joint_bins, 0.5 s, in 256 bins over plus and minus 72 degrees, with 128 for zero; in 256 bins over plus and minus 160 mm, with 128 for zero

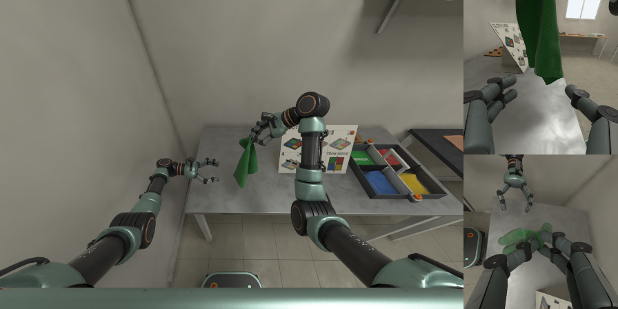R joints 37 -1 100 37 -111 16, 593 -93 1191, 28 59 -76, 94 -1 35, 0, tips 0 -10 146, 12 7 148, -12 3 147. L joints 30 7 45 86 -90 -15, 567 78 990, 5 -98 -18, -100 -5 0, 70, tips 0 44 146, 12 -43 146, -12 -43 147. Torso joints 851. Base. Head 0 49. Camera 133 0 1610, 66 0 -75, 0 -100 0

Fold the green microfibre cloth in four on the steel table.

128 128 128 128 128 128 0 128 128 128 128 128 128 128 128 128 141 118 113 108 125 125 146 128 128 128 128 128 128 128 128 128 128 128 128 128 128 128
